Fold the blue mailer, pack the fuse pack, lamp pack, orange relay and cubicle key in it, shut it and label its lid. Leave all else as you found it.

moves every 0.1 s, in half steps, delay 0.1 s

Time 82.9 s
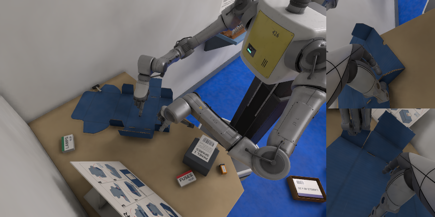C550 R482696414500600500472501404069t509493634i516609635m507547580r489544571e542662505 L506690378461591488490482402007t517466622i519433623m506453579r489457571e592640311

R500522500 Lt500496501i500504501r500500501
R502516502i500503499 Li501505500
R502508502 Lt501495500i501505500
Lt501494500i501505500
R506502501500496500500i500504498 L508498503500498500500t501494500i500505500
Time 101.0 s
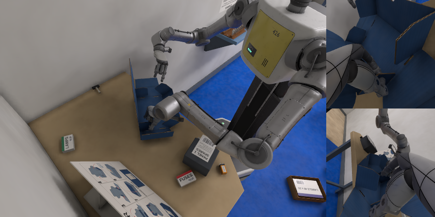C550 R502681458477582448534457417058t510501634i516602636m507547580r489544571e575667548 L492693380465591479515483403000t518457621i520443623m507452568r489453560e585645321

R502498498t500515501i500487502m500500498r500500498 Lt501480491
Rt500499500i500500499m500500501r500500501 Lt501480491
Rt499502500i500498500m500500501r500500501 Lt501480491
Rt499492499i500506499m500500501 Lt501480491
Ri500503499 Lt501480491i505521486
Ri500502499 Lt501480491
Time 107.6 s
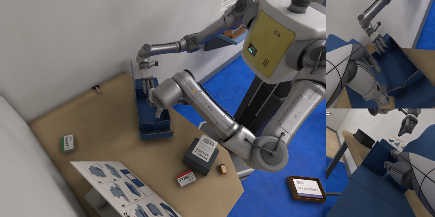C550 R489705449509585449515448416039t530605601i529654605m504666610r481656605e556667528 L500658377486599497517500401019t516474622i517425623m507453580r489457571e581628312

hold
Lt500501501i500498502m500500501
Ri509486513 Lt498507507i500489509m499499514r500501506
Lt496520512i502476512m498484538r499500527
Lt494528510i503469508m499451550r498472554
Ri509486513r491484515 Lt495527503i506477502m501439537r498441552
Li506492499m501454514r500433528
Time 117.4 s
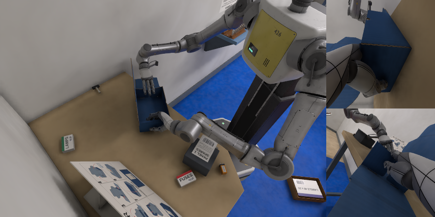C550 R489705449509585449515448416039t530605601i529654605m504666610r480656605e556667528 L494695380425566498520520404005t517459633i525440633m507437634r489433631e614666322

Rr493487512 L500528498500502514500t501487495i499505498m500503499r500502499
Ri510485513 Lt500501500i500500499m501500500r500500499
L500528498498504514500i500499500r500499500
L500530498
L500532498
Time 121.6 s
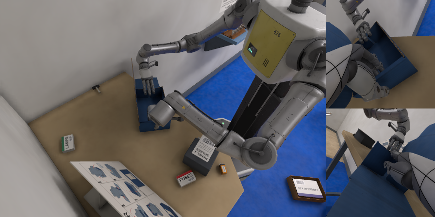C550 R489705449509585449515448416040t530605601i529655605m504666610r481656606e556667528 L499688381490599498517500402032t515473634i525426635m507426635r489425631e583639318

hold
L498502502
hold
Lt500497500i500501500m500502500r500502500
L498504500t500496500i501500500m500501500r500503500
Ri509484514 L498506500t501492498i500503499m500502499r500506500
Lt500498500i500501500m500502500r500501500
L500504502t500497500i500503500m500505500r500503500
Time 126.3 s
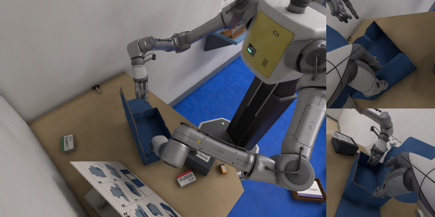C550 R484670410506593463514462408054t514523638i518625629m505559613r486562615e536655509 L505690341490599497535500406005t517460634i524439635m506439635r488439631e602635302

Rm501499490 Lt498484494
Rm500500498 Lt498484494
R501502504500502500500t500501500i500497501 L502496502500498500500t499490497i500504499m500504498r500501500
R494510511t500506501i500496501m500500499r500500499 L505496503500494500500t500498500i500501500m500501500r500501500
R488516516500502500500t500502501i500499500 L505496503500492500500t500501500i500499500m500499500r500499500
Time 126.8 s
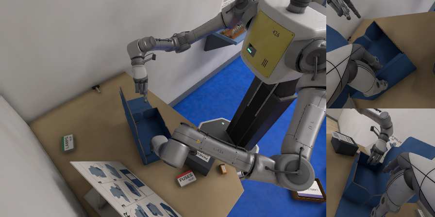C550 R484670410506593463513463408073t509491633i516611635m506547581r489543572e536655509 L505690341491599497536500407005t517460634i525439635m507439635r488439631e602635302

R486518516500502502500t500502500i500499500 L505494503
R486518516502504502500t501504500i500496500 L502484502t500498499i500501499m500501499r500501500
R486516516t500507501i500491502 L502466502t500499500i500501500m500501500r500501500
R486516516t500499500i500499500r500500501 L500446502t500501500i500498500m500498500r500498500
R486518516500502500500t500501500i500498500 L500430502500498500500t499505499i500493500m500492499r500495499
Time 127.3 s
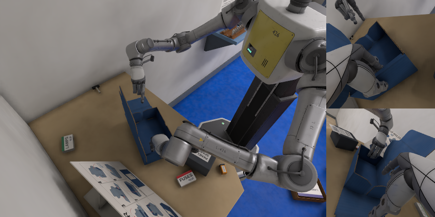C550 R481675414505593464512464408062t510498634i516604636m507547580r489543571e537655510 L505687341491600497539500408009t516462634i525438635m507438636r488438631e603634301

R487518518500504500500t500502499i500498499 L499430508500488500500t500502499i500497500m500496499
R487518518i500496500 L493450523504466497500t499504500i500495500m500495500r500495500
R486518516502502502500t501503500i500496500 L487474536508446497500r500496501
R486518516502502502500t501505500i500495500 L484492545510432497500t499506500i500493500m500494500r500493501
R486518516t501505500 L483500549510426497500t499504500i500496500m500497500r500497500
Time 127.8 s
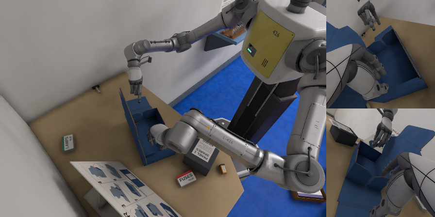C550 R476680418504593464510464407057t510500634i516600636m507547580r489543572e537656511 L504674345493600497558502419020t516467634i525431635m507431635r488431631e603631299

R486518516500504500500t501504500i500496499 L481502551510422497500t499506500i500494500m500495500r500495500
R486518516t501505498i500495497 L481504551510422497500t499503500i500497500m500498500
R486518516502504500500t501505497i500495496 L482506553510422497500t499505500i500495500m500495500r500494500
R486518516t501505496i500495495 L483520549508428499500m500497500r500497500
R486518516502502502500t501505496i500498498 L487560538506440499500t499505500i500495500m500495500r500495500
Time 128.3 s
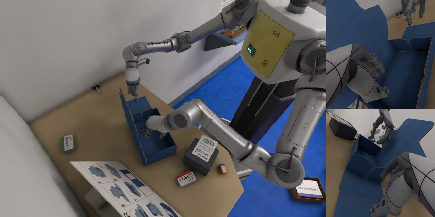C550 R472685422503593465507465407044t512509632i516591633m507547580r489543572e537656512 L499674358497600503597503474034t515474634i525424635m507425635r488424631e600644308

R486518516500502502500t500509499i500492499m500500499r500500498 L494594525504460499500t499507500i500493500m500493500r500493500
R486516516t501501499i500499498m500499500r500500499 L500608512500480498500t499507500i500493500m500492500r500492500
R488516514502504500500t501502495i500497495 L503600504t499505500
R488516514i500499495m500500501r500500501 L502580502
R490514512t501502496i500497496 L502554502
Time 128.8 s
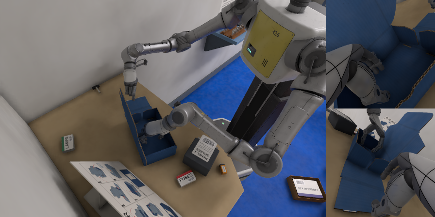C550 R468690426502594465505465406034t513516628i517585628m507547580r489543571e537655511 L497695364498600505600502506052t513483634i525415635m507415635r488414631e601660322

R495508507t501502497 L504524499
R498502502t500503502i500496500m500500499r500500499 L506524499500500500500
Rt500498502i500500499m500500499r500501500
Rt500501499m501500500 L504522499
Rm500500501r500500501 Lt500500501
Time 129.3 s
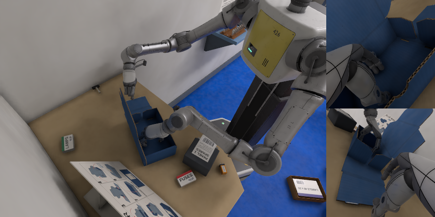C550 R467692428502594466505466406030t514518625i517580624m507547580r489543571e537655511 L496699364498600505600502505054t513484633i525414635m507414635r488414631e601661323

Ri500501500 Lm499500501
R499498496
R497498496
hold
hold
Lt500499501
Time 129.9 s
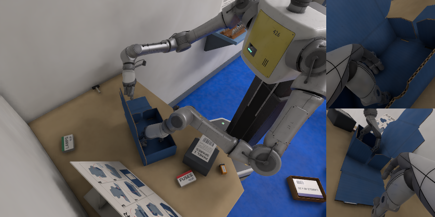C550 R466692427502594466505466406030t514519623i517582623m507547581r489543572e536655510 L496699364498600505600502505054t513484634i525414635m506415635r488414631e601661323

R502500500
R502516498
R499534496
R499542494
R499538494500500502500
R503524492 Lm500499501
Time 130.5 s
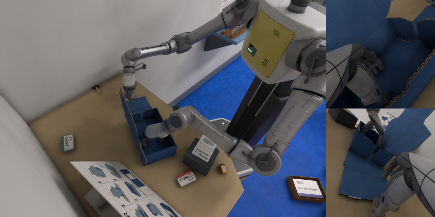C550 R466699427502594466505466406030t514519623i517582623m507547581r489543572e537656508 L496699364498600505600502505054t513484634i525414635m506415635r488414631e601661323

R506508487
R508498487
R506490489
R504476489
R506458487t501504499
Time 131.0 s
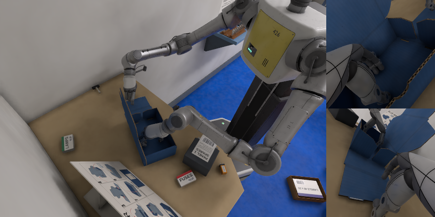C550 R467699425501594466505466406034t514515623i517582623m507547581r489543572e537657507 L496699364498600505600502505054t513484634i525414635m506415636r488414631e601661323

R511448478t501506499 Lm501499500
R514448470t502508499 Lm501498500
R518454459t502509499
R523460448t501508500i500499500 Lt500499500
R524476446502500498500t501506501 Lm500499500
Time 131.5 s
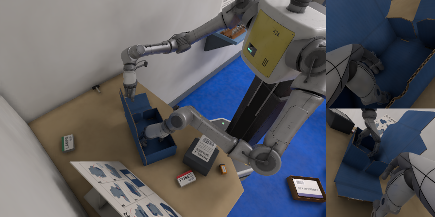C550 R469687419501594467505467406035t514513622i517582623m507547581r489543572e536655508 L496699364498600505600501505054t513484634i525414635m507414635r488414631e601661323

R525496450506500499500t501510501i500496500m500500498r500500498
R521512463510496499500t501512501i501494499m500500496r500500497
R515520476514494500500t501510501r500500497
R506510487518492501500t501507499i501495499m500500497r500500497
R507506491521490503500t500506498i500496499m500500497r500500497 Lm499499501
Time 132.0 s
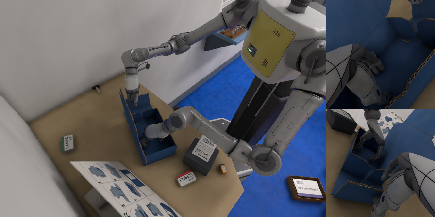C550 R473687411501597476508476403023t515523622i517576622m507547577r489544569e534654502 L496699364498600505600501505054t513484634i525414635m507414635r488414631e601661323

R509506491523490503500t501508498i501494499m500500497r500500497
R508506489525490502500t501508499i501495499m500500497r500500497
R506508489525492504500t500508499i501495499m500500497r500501497
R506508489525494504500t500506500m500500497
R507506491525496504500t500509499i500494499m500500497r500501498
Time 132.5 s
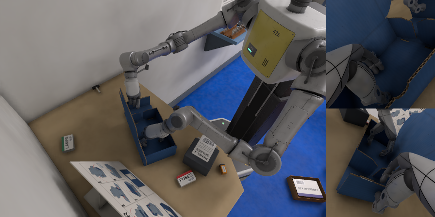C550 R474689410500600497516497401011t516530621i519568621m507547572r489544564e529648497 L496699364498600505600502505054t513484634i525414635m506414635r488414631e601661323

R505506491525496504500t500507499m500501497r500501498
R505504495523494505500t500507498i501496499r500501498
R504502499523492505500t499505499m500501498r500501498 Lm500500501
R506502497523494505500t499504499i500499500r500501498
R507504493521496505500t499505499i500498500 Lt500499501
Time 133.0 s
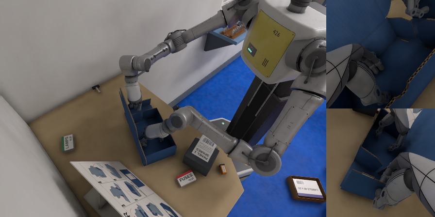C550 R475690410496598517521518404003t517536620i520562620m507548568r489546561e526643490 L496699364498600505600502505054t513484634i525414635m506414635r488414631e601661323

R506504489519498505500t500508498i500496499
R506504489519500505500t500510498i501493499
R506504489515500504500t500510498i501494499 Lm500499500
R505502491510500502500t501511497i501495499
R501490496t501511497i501494499
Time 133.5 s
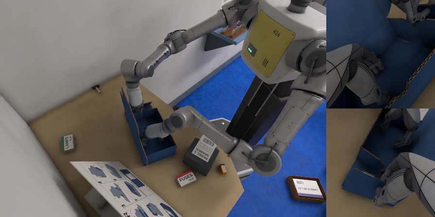C550 R476691408492594532522533408000t518540621i520557620m507549567r489546560e525640483 L496699364498600505600502505054t513484634i525414635m506414636r488414631e601661323

R500474500t501511497i501493498
R501456496t501511496i501492496
R504442489t501512496i501491496 Lt500499500
R510438474t501512495
R517438461t501512495
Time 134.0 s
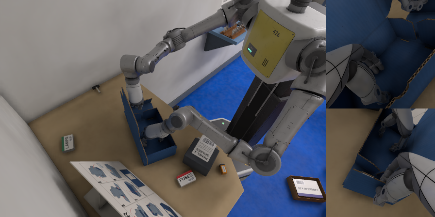C550 R477682407491594533521534409000t518542622i520556621m507549567r489546560e523636482 L496699364498600505600501505054t513484634i525414635m506414635r488414631e601661323

R521446450t501513495i502490495
R522456446t501513495
R523472450t501512495
R518484459t501512495
R506496487t501512495i502489494 Lm500500501
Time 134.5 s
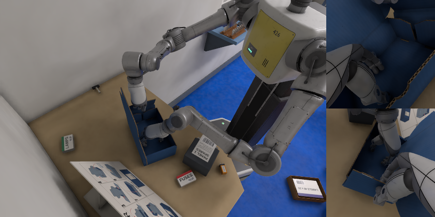C550 R482671395491594533521534409000t518542622i520556622m507548567r489546560e522631474 L496699364498600505600502505054t513484634i525414635m507414635r488414631e601661323

R493504519t501512495
R482516541t501512495
R481524547t501512495
R483526539t501512495
R486520530t501511496i502491495 Lt500499500
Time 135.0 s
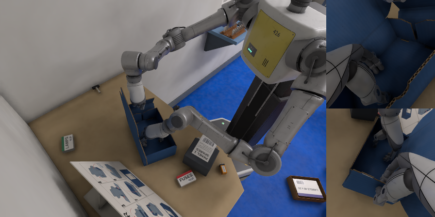C550 R479674401491594533521534408000t518542622i520556622m507548567r489546560e522632477 L496699364498600505600502505054t513484634i525414635m507414636r488414631e601661323

R492512517t500504498i501496498
Rt500499500i499500500
Ri499501500 Lm499500500
hold
Rt500500499i500501500
Rt500498500i500503500
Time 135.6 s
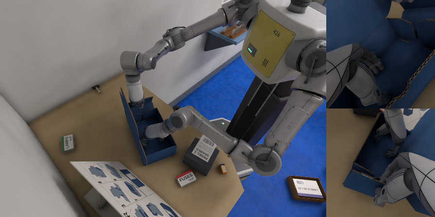C550 R478677404491594533521534409000t518540622i520557622m507549567r489546560e522633480 L496699364498600505600502505054t513484634i525414635m506414635r488414631e601661323

Rt499495499i499506500m500500502r500499502
Rt499495500i499506501m500499505r500498505 Lt500499501
Rt500498500m500499506r500499507 Lm500500501
Rt500499500i499504501r500499506
R499486504t500498500i499504501m500498505r500499506 Lm501500500
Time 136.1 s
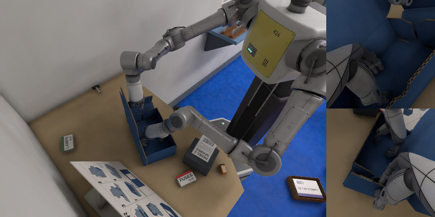C550 R478677404491594533521534409005t517535622i519564623m507547573r489545566e522633480 L496699364498600505600502505054t513484634i525414635m506414635r488414631e601661323

R499466506t500499500i500502501m500498505
R499452506496500499500t499496500i499504500m500499504r500499503
R499448504490500498500t500499500i500501500
R499448504479494493500t499496500i499504500m500501502r500500501
R501448504466486489500t500499500i500501500
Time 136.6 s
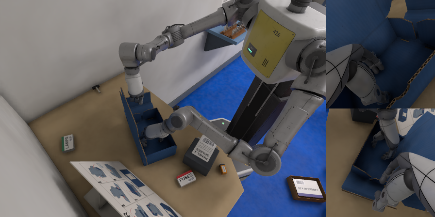C550 R477667405492596528522529407010t517532622i518569624m507546578r489543571e520631482 L496699364498600505600501506054t513484634i525414635m507414635r488414631e601661323

R503454504461482485500t499496500i499504500
R503458504464482487500t499496500i499504500m500501501
R500472502475488492500
R500488500i500502500
hold
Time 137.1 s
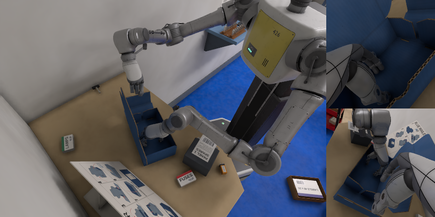C550 R478657404499600500536500407018t516527622i517575624m507547580r489543571e520632489 L496699364498600505600501506054t513484634i525414635m507414635r488414631e601661323

hold
Lm499500501
hold
R500502500
R502502502
R502502502
Lt500499500
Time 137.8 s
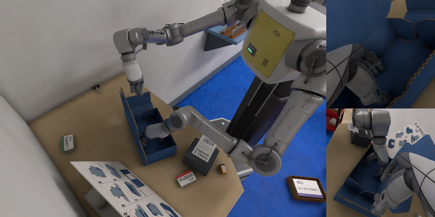C550 R478657404499600500536500407019t516526622i517575624m507547580r489543571e520632489 L496699364498600505600502505054t513484634i525414635m506415635r488414631e601661323

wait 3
Rt499495505i500507506m499500508r500499503
Rt496484511i502521512m499506528r499500522
Rt494471511i503527510m499533548r498519548 Lm500499500
Rt495471505i506526503m502556543r498555554
Ri502508501m503552525r500567534
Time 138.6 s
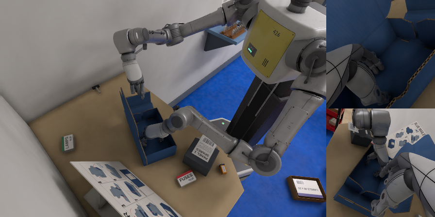C550 R478657404499600500536500407050t512510634i522601635m505551610r488544598e520632489 L496699364498600505600502505054t513484634i525414635m506415635r488414631e601661323

Rt499491498i502502500m500535505r501548509
Ri502502500m499517500
Rm499509500r501507499
R497502505498500498500t500502500i501502499m499500500r500500499
R489506520493498497500t500502501m500498500r500499500 Lt500499501
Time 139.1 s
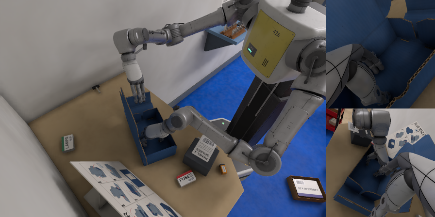C550 R478657404499600500536500407104t509490633i525609636m507612635r488612632e520632489 L496699364498600505600502505054t513484634i525414635m506414635r488414631e601661323

R481508535489498494500t501504501m500498500
R476510542485496494500i500501499m500497500r500497500
R476510542485496494500t501505500i500502498m500495500r500495500
R478512540487498494500i500503498m500495500
R479512535489498494500t501503500i500502498m500495500r500495500 Lm500500501
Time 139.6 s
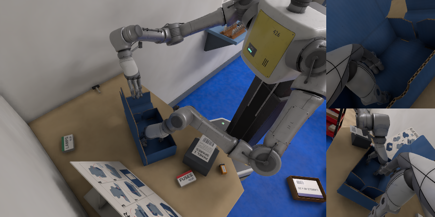C550 R474659412504599490538489408094t510496634i524603637m506608635r489608631e521634495 L496699364498600505600501505054t513484634i525414635m506414635r488414631e601661323

R479516537489498496500t501503500i500499498m500496500r500496500
R481518537489498496500t500507501i500505499m500498500r500498500
R483522535491500495500t500500499i501510497
R485524533493500497500t500501500i501505499m500496500r500496500
R484528531496500499500t500503499i500496499m500495500r500495500
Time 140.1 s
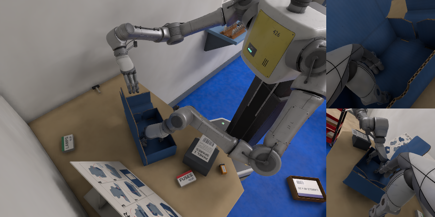C550 R469663421508598480538479410087t511502634i525609636m506602635r489603631e522636499 L496699364498600505600502505054t513484634i525414635m506415636r488414631e601661323

R486530530498500498500t501505500i500494499m500495500r500495500 Lt500499500
R486532528498500498500t501505500i500494499m500495500r500495500
R488536526496500499500t501505500i500494499m500495500r500495500
R491540520493500497500t501505500i500492500m500495500r500495500 Lm500499500
R496546511491500495500t501505500i500490500m500495500r500495500
